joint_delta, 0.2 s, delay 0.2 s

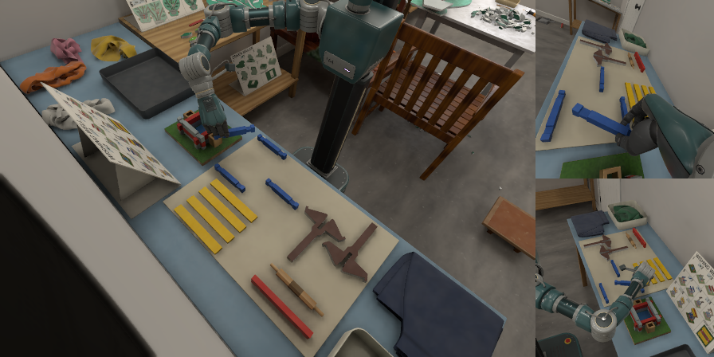R joints 77 49 -77 91 107 -63 -23, 549 -101 139, -19 11 -98, 47 88 0, 5, tips 15 31 124, 16 59 126, 6 43 72, -10 41 64, -21 39 58. Torso joints 638. Base. Camera 958 439 835, -44 -36 -82, -70 72 6

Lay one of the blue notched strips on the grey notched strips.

R505447519238609262100496t500503499i500498499m500500500r500500500l500500500 T501
